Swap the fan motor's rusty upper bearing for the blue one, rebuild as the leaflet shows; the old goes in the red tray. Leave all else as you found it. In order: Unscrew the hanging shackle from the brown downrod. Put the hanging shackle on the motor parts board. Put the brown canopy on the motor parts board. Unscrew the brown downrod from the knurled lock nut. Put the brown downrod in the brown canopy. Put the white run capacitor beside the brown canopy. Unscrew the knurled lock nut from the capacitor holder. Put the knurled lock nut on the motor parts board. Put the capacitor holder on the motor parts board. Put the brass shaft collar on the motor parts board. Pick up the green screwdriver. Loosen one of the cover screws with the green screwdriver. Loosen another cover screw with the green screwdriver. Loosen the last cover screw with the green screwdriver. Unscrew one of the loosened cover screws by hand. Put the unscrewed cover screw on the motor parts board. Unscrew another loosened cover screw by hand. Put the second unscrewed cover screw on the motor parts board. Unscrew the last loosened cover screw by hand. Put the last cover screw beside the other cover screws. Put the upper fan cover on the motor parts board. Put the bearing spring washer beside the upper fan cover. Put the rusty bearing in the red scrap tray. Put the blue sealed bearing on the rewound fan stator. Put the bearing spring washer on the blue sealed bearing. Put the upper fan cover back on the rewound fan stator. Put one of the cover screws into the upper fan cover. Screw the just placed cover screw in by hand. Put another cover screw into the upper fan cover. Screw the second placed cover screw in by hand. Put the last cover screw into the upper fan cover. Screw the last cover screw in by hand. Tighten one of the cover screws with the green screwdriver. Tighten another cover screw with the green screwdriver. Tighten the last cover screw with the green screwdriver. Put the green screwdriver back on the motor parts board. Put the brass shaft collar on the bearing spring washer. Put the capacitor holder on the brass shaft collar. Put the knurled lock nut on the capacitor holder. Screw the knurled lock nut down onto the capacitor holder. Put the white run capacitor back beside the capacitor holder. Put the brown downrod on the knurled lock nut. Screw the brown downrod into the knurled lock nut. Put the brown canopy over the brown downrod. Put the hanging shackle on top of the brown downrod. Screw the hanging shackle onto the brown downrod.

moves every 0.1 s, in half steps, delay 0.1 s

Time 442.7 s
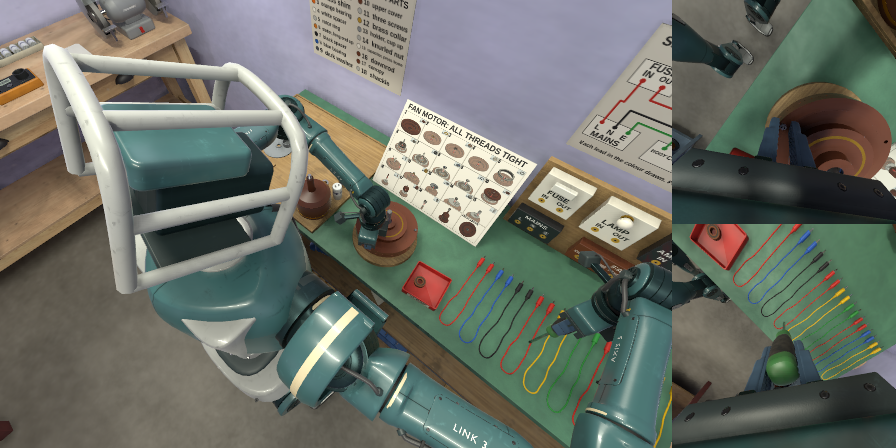C559 R614664292500600501594500534029e568619233 L523709364500600500514500599016e469630411

L502500499502388499500
L500500500500388500500
L500500500500388500500
L500500500500386500500
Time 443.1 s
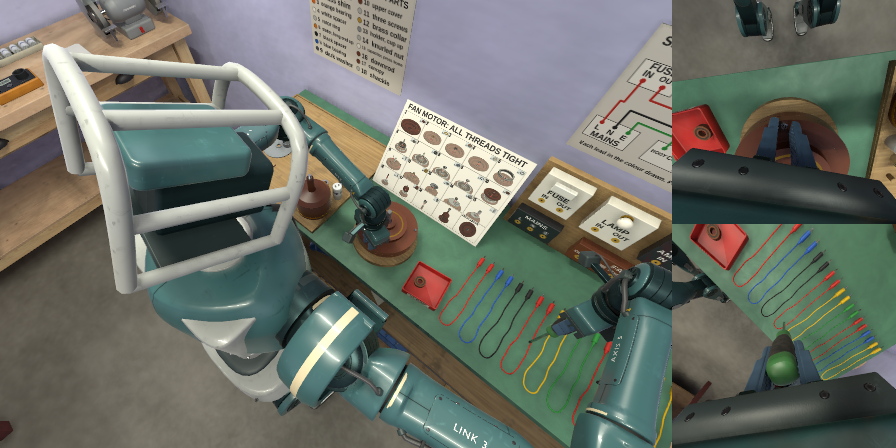C559 R614664292500600501594500534029e568619233 L523709364500600500437500578016e468632411

L502500499500388500500
L500500500500388500500
L501500502500386500500
L501500502500386500500
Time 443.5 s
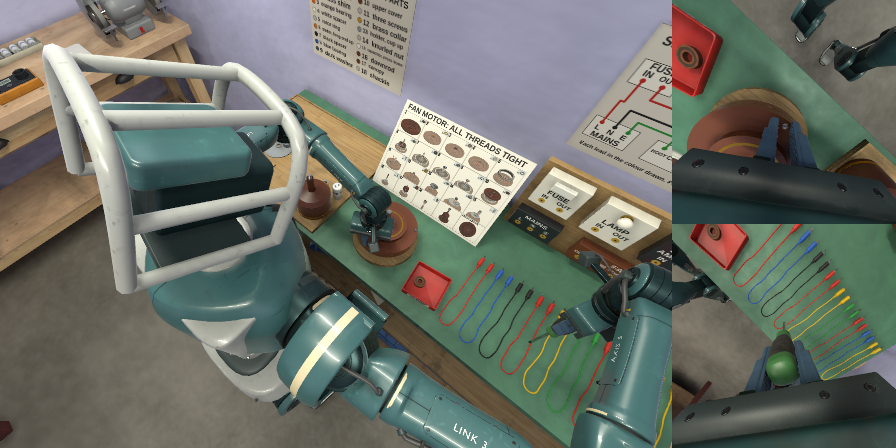C559 R614664292500600501594500534029e568619233 L523709364500600500400500494016e468634411

L501500502500388500500
L500500500500388500500
L500500500502386499500
L500500500502388499500e496504502
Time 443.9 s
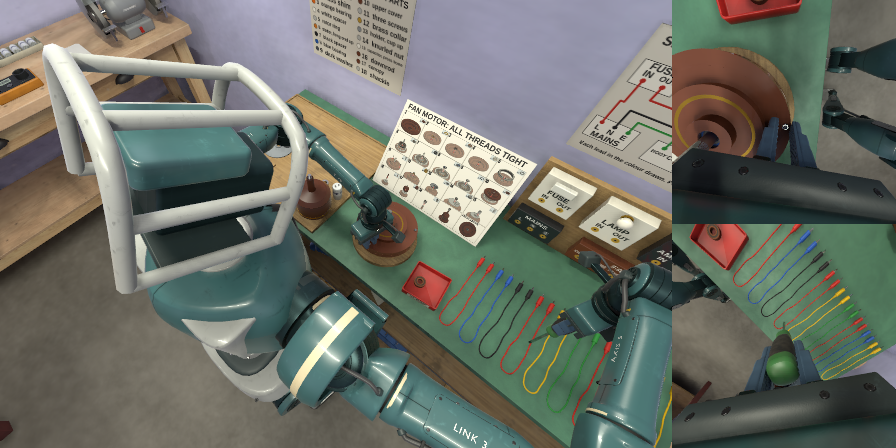C559 R614664292500600501594500534029e568619233 L523709365500600500430500429016e467637411

L498500501500388500500
L498500501500386500500
L498500501500388500500
L500500500500390500500
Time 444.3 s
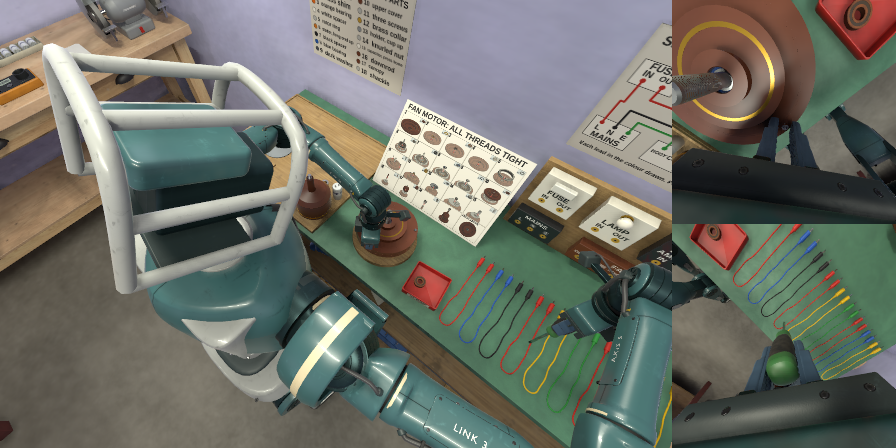C559 R614664292500600501594499534029e568619233 L523709365500600501505501400016e466639412

L500500500500386500500
L500500500500388500500
L498500501500390500500
L498500501500388500500
